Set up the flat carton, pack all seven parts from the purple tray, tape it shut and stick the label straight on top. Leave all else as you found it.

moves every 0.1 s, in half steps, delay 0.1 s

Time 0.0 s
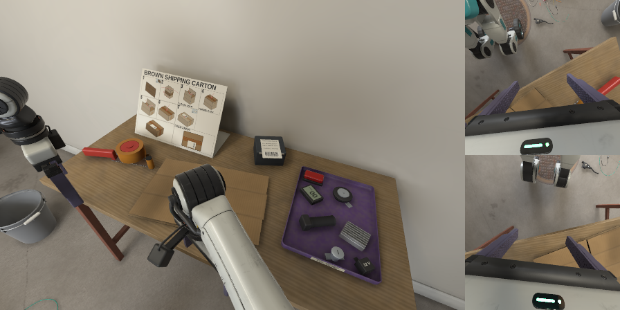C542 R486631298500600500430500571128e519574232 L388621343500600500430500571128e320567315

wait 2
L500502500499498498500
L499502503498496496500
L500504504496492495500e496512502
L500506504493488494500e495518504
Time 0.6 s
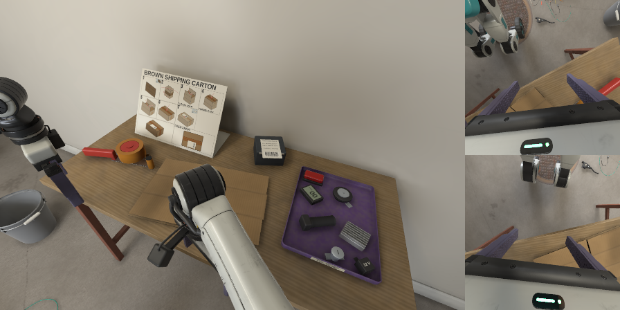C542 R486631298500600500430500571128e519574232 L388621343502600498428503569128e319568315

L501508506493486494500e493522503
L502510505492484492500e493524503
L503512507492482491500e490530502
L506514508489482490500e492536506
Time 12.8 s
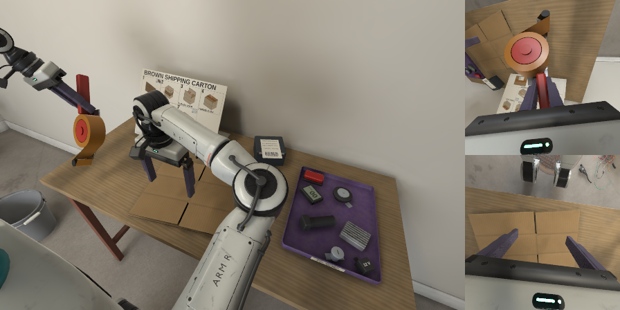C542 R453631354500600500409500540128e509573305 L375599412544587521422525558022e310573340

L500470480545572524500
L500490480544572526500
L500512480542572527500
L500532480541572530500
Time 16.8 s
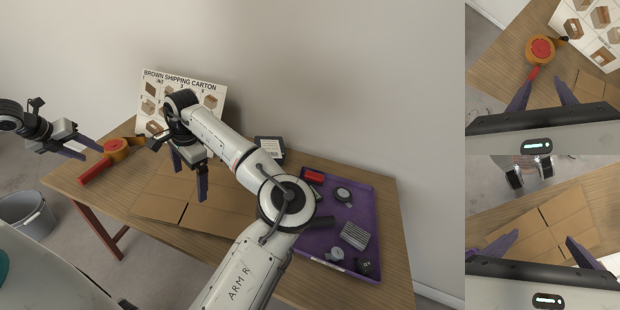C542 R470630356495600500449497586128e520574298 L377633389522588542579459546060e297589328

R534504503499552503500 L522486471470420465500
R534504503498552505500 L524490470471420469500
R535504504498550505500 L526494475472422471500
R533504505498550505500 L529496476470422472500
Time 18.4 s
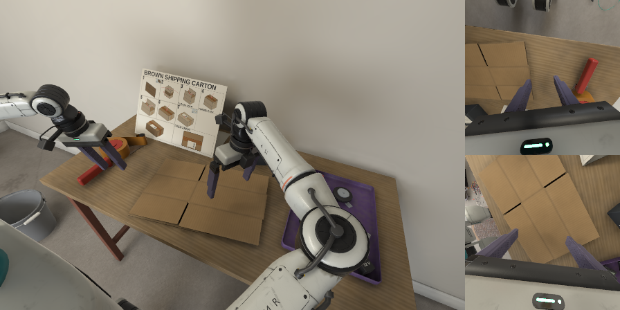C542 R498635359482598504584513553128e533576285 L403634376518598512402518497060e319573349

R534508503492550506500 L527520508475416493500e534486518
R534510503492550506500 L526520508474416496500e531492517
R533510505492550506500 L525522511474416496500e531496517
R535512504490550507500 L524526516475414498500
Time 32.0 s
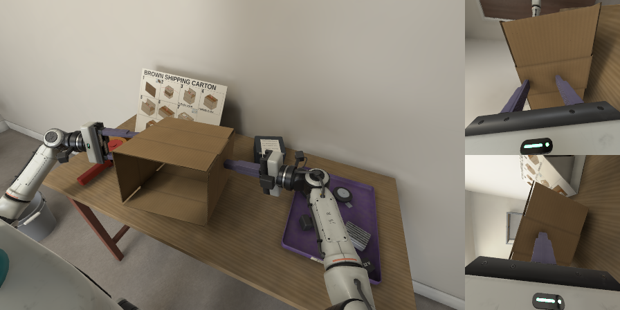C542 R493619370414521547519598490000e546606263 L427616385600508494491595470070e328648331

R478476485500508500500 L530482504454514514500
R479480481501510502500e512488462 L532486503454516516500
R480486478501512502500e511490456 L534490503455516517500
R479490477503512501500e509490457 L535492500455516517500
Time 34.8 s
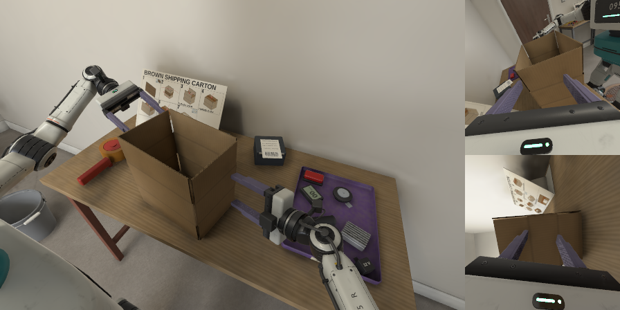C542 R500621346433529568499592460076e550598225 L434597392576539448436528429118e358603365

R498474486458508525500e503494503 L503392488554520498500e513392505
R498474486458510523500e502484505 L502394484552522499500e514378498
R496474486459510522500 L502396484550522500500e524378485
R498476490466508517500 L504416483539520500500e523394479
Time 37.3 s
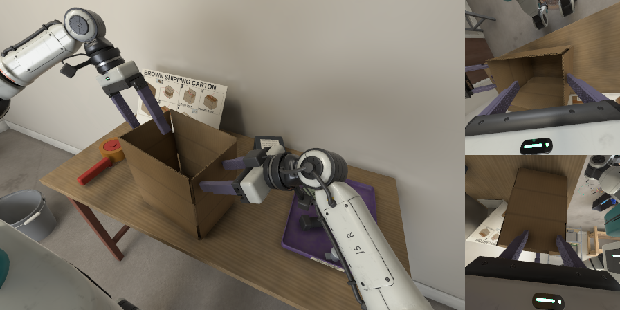C542 R484602342434560545443500418076e550584245 L445592369537591483424540552128e357564359

R456528530493500488500 L549532468506500508500
R465534524493500490500 L542544471510500513500
R475534518495500493500 L535552476512500517500
R481532512497500497500 L529558481515500520500
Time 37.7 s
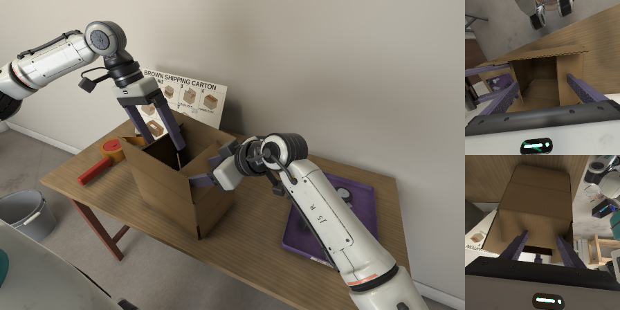C542 R476607347439568542443500418076e549581254 L454600362527596490421529554128e367562358

R484528509497500497500 L522564486516500521500
R490522507 L513566490516500521500
R495516504 L507568495516500521500e544498490
R520494487499500498500 L502554499512500517500
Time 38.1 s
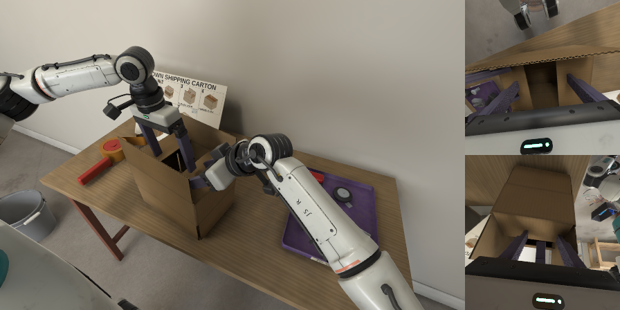C542 R474611349441570541443500418076e548582257 L458613360510599502418507556128e378561356

R554462463498504496460 L502532499504500509500
R582440464498510496460e506482445
R598440484496516495460
R602450514493522494460
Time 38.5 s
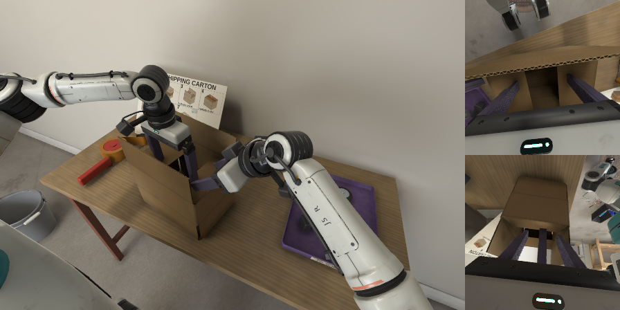C542 R487603343445572543439501421063e549579247 L458618360504600506417499556128e381561356

R599460542493524494460
R587472573496524495464
R568486601496524495500
R528496608496520495500
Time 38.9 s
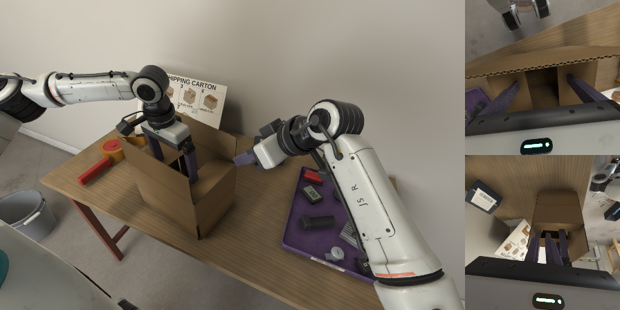C542 R507595354455575549426500432000e547575257 L458618360504600506417500556128e381561356

R480504598498514496500
R443506579
R422508560502502499500
R423508523500496500500e481484530
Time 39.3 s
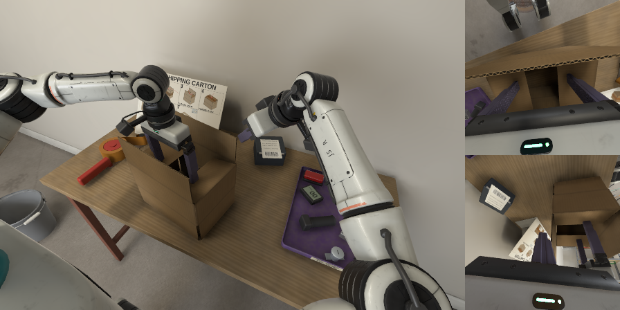C542 R500595373460577550421500438000e540571272 L458618360504600506417500556128e381561356

R436506482499492498500
R449510459499486498500 L500508500
R453520453497480499500
R458536455495474498500
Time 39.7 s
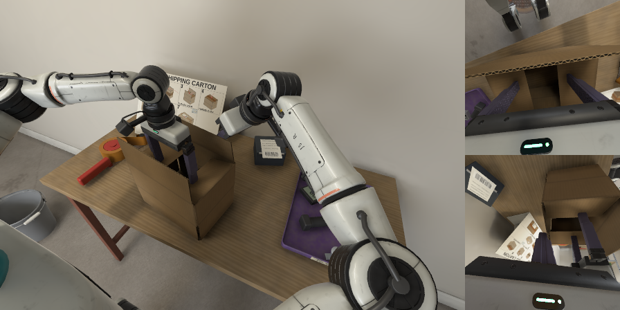C542 R488597370458577547426501433000e540570271 L458618359503600506418499557128e381561356

R465552459494470496500
R476566471495470498500
R486576484496472500500 L502504504
R498564495497482499500 L498478501501498497500
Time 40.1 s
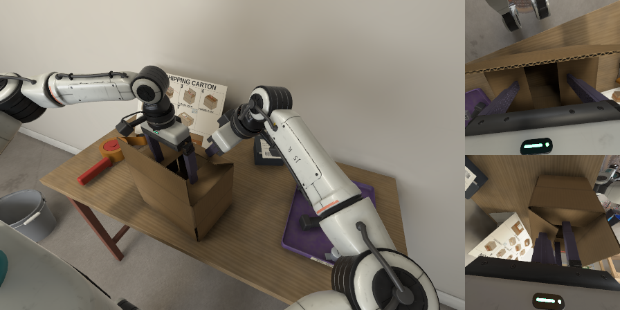C542 R481606362451579536441501419000e542575271 L458618360504600506418500557128e381561356

R503540501499492498500 L496440500503498497500
R503522501 L489410496504500498500
R503518501 L487398495505500498500
L484394489507500495500e487448471
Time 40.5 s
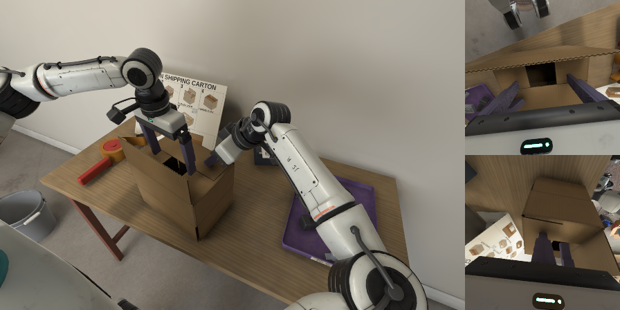C542 R481612362449579533446501416000e542577272 L456601359506599509418500557128e380554352

L479392481507500495500e481446467
L464420457507500495500e465458476
L447462429507500495500e444472487
L441496419505500498500e439482494
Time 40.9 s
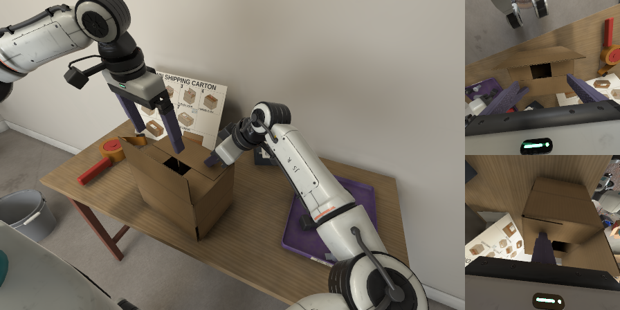C542 R481612362448579534446501416000e542578272 L450584351510599514418500557128e371544347

L443516420505500498500e446488495
L468540451e465504504
L494562492e488520516
L518556527
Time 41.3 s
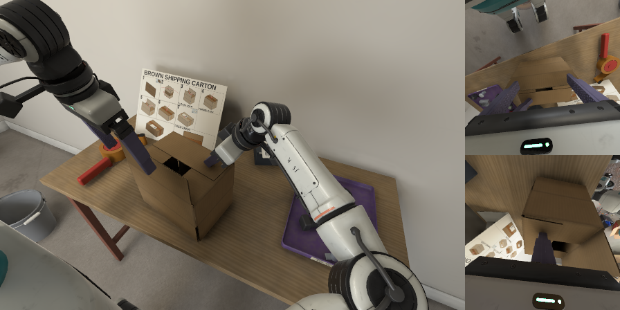C542 R481612362449579534446501416000e542578272 L441591339512598518418500557128e363545348

L533530547
L538512553
L537510556
L535518555500498500500
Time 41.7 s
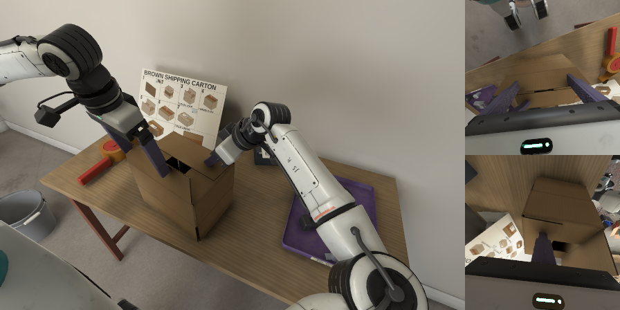C542 R481612362449579534446501416000e542578272 L447595347511598517418500557128e369549351

L533532551498498501500
L529546542496498502500e522520510
L523558533497498503500
L515566524497498503500
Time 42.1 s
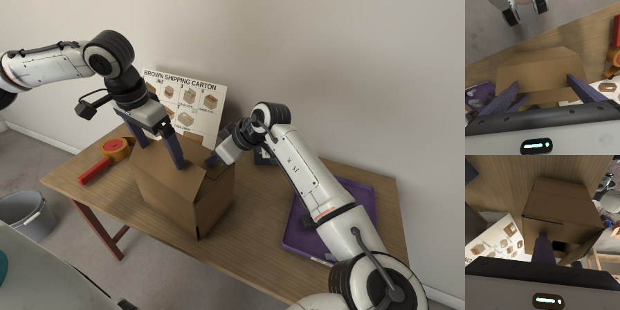C542 R481612362449579534446501416000e542577271 L454602357510598514418500557128e374553353

L508568514495500504500
R505510498505500511500 L502556505
R513502494516504526540 L500536500
R517494488522504534540 L499520498498498501500
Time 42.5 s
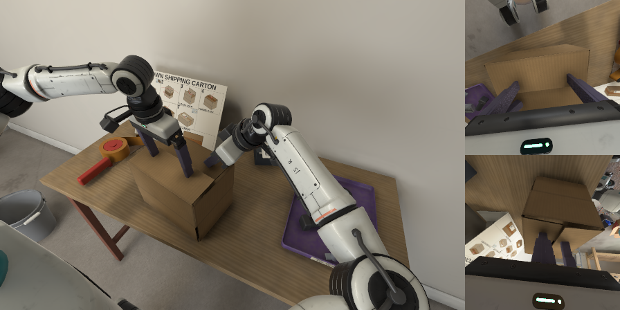C542 R481612361442571539445501416000e545582266 L455613360508599512418500557128e376558356

R516490482522504536540
R511494480521502532540
R506500480518502527540
R504504479514500522540
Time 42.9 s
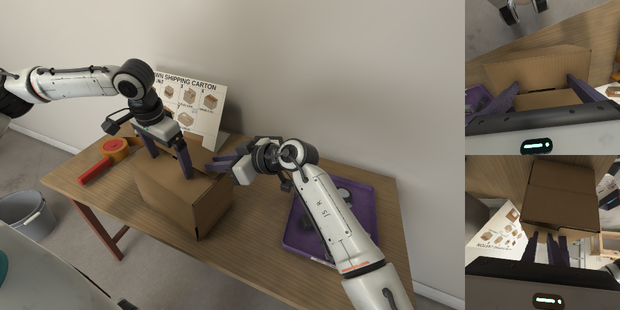C542 R483609357429551549444501417045e550592252 L455613359508599512418500557128e376558356

R503504477513498520537
R502504475514498522500
R502506475514500522500
R501516478511498521500 L501514502
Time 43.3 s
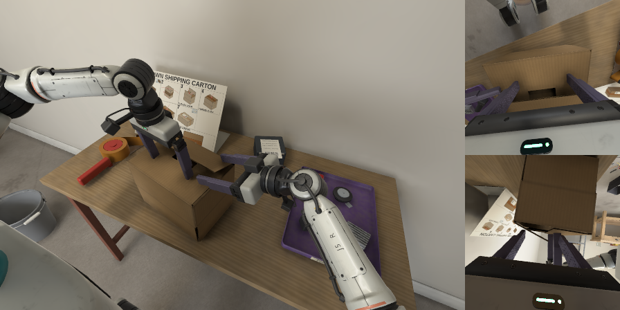C542 R484608353422532554443502418090e551599242 L455613359508599512418500557128e376558356

R500526485509498520500
R499536487508498518500
R500540489508498518500
R499538494503500512500
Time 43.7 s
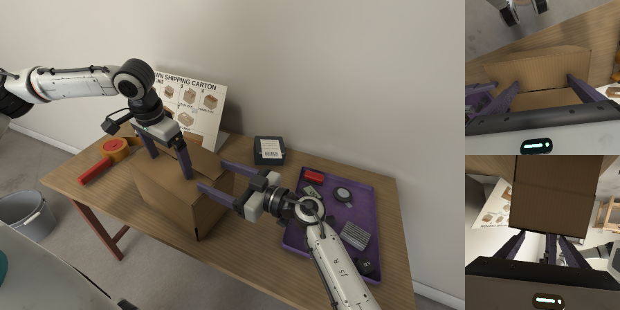C542 R484611349418510556443501418089e550605237 L455613359508599512418500557128e376558356

R500538496
hold
hold
R505536502494500492500 L502462504
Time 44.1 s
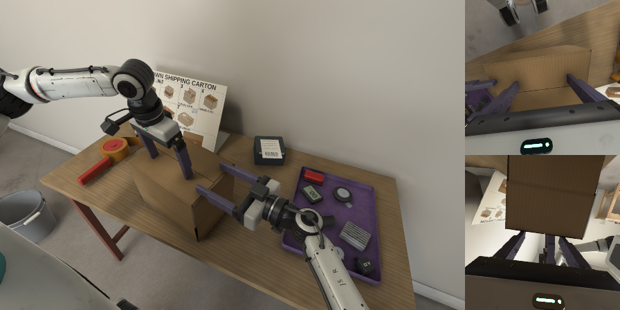C542 R483611348418506556443500418090e550606236 L455613359508599512418500557128e376558356

L496412506500500500460e505460476
L476398515503510501460e486458478
L453422527505524502460e463474490
L431460543511546504460
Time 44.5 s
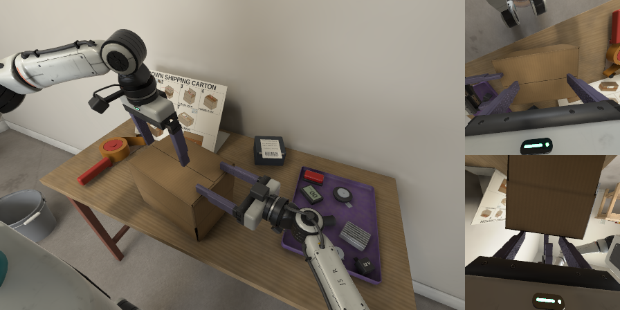C542 R483611349418506557443500418090e550607236 L451596361508599513421498561114e373551352

L419494549517564508461
L418518551520576511500
L421526550522582515500e414534513
L425532548523584518500e415534506
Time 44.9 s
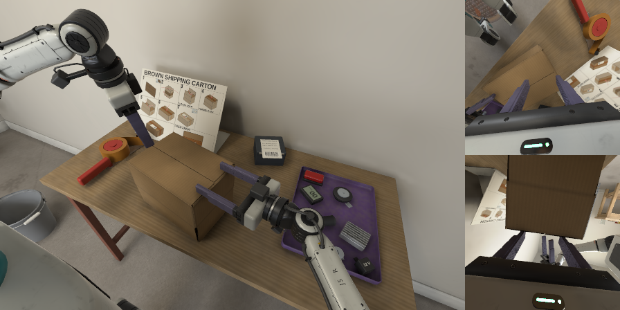C542 R483611348418506556443500417090e550607236 L434596371511597521461485591064e354557356

L425536548524584520500e416540502
L426540545523582523500e418542497
L426540545524582525500
L427542547525582526500
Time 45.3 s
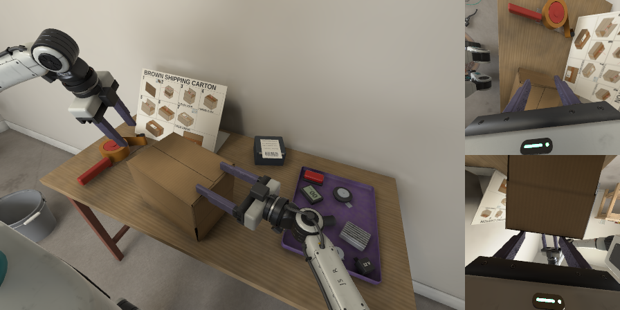C542 R483611348418506556444500417090e550607236 L417603381513594531525467591064e335567355

L429544546527580527500
L430548544526580530500
L431548543527578532500
L431550543528578534500
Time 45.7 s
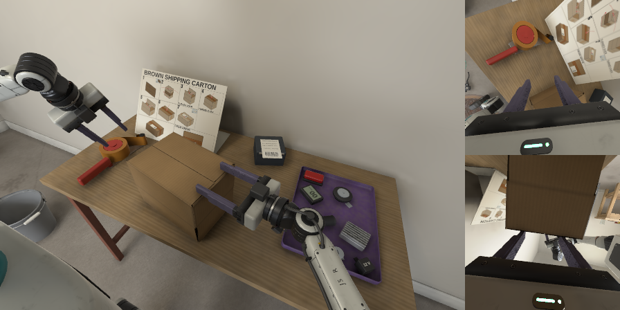C542 R483611348418506556444500417090e550607236 L401613390516590541578463551064e318578349

L433552542527576536500e431538452
L433556542528574538500
L436562539527570536500
L438578538523558532500
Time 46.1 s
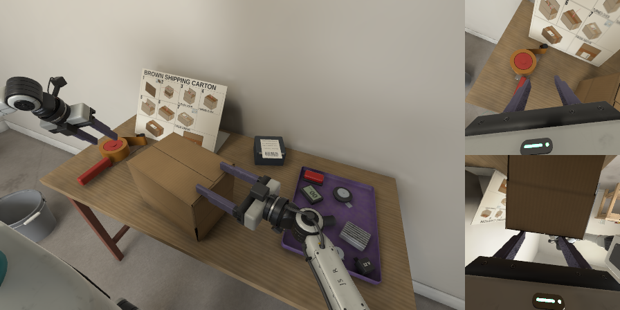C542 R483611348418506556444500417090e550607236 L385625399518585550598483493064e304587338

L445584535519542524500
L468556521511524515500
L490520507
hold
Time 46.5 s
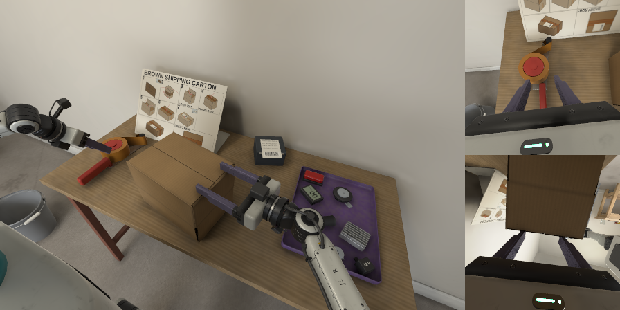C542 R483611348418506556443500418090e550606236 L376638405520582554594500465064e299591330

hold
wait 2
L504502505
hold
hold
